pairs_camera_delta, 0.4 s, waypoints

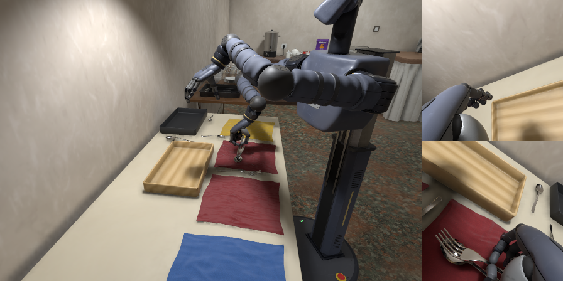R 141 28 1209, 15 94 31, -96 7 27, 0, tips 19 36 106, 20 53 109, 7 45 64, -10 42 57, -22 41 52. L -32 -167 972, 1 90 44, 98 -8 16, 96, tips 15 12 123, 21 -106 124, 4 -106 125, -13 -107 122, -28 -104 102. Base. Camera 1409, -1 -90 -44

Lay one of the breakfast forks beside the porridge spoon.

R: position x=-1 y=+5 z=+2 rotation rx=+0.3 ry=-0.6 rz=+1.3 grip=+1 thumb thumb_x=+1 thumb_y=+4 thumb_z=-2 index index_x=+0 index_y=-3 index_z=-3 ring ring_x=+0 ring_y=-1 ring_z=+0 little little_x=+1 little_y=-1 little_z=+1 | L: position x=+0 y=+0 z=+0
